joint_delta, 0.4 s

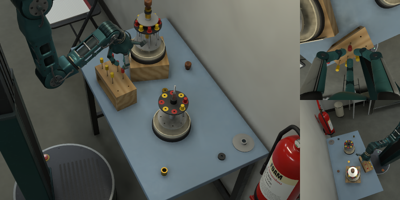R joints -21 -6 119 14 -76 159, 368 139 199, 0 -1 -100, -73 -68 0, 24, tips 0 -21 152, 18 10 152, -18 10 153. Torso joints 818. Base. Camera 166 -1071 1503, 16 60 -79, 97 -25 1

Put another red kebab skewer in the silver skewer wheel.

R504487438512574477490t500505500i496498501m505497500 B500500500
